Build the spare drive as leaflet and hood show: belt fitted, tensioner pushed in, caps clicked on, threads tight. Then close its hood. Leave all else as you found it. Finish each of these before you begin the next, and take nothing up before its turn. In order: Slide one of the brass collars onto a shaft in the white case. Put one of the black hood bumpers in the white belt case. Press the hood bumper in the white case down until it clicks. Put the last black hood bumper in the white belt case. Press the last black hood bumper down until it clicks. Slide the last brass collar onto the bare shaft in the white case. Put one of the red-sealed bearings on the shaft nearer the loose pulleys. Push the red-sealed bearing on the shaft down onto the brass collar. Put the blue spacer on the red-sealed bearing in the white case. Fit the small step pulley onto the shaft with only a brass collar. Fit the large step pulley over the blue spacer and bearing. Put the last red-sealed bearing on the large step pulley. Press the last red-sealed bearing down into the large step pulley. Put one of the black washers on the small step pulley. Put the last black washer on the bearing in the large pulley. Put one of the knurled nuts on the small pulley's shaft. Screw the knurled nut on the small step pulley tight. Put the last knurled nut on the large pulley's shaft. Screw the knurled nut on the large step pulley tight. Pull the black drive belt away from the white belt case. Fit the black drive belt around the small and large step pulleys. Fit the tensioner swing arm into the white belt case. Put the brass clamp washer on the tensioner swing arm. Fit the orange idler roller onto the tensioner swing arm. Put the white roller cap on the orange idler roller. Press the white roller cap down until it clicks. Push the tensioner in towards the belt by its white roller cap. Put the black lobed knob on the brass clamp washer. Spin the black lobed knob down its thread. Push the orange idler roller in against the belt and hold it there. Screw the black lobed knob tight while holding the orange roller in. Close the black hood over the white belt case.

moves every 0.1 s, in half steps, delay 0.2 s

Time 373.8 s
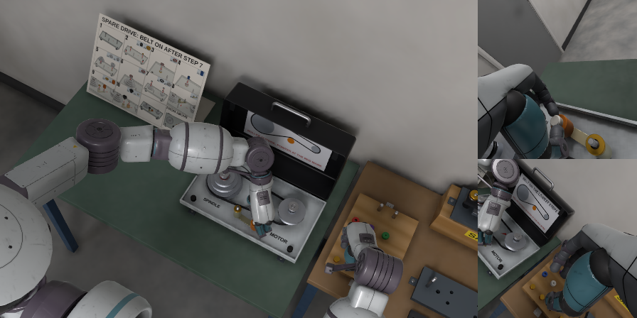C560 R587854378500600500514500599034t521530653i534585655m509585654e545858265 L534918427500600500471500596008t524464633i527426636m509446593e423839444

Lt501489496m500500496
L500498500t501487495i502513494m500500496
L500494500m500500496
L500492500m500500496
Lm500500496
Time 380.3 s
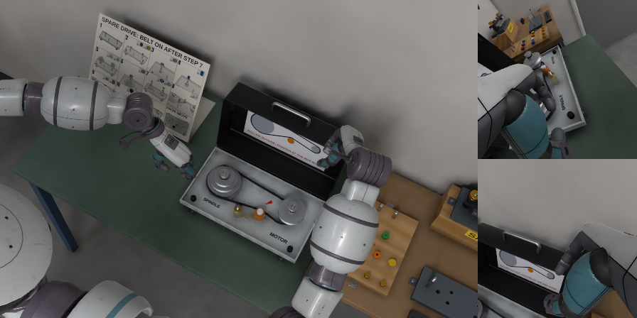C560 R576849453462591517539500592025t522526653i522587655m509555593e549859329 L467899459498600494406500534019t524469633i525414635m509446593e335823468

R468516604508508512500m500500502 L386494520504472500500e380472455
R464526598508508512500 L387492518506472500500e383468449
R463536578506506511500i499505501 L392492514506472500500
R467544549504504506500 L407494509504476500500
R472546525504504502500 L435496506504484502500
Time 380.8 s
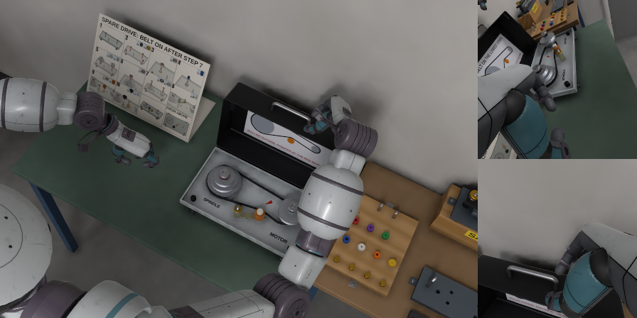C560 R568852480452584525546499589021t521530653i522587654m509554593e541858349 L438898464500600497400500510019t524469633i525414635m509446593e304816458

R475544513 L471498503502492501500
R483534510
L504500502
hold
hold
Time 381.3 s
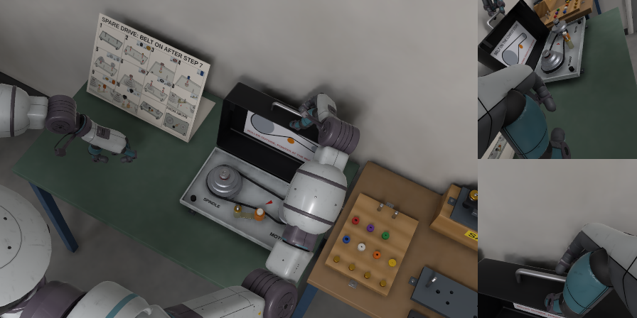C560 R561861487450582528548499588023t521528653i522588655m509554593e535864353 L424896466500600500400500497019t524469633i525414635m509446593e290813450

Rt500503500i500496500
Rt500507500i501493500
Rt500510500i501490500
Rt500511500i501489500
Rt500509500i500495500
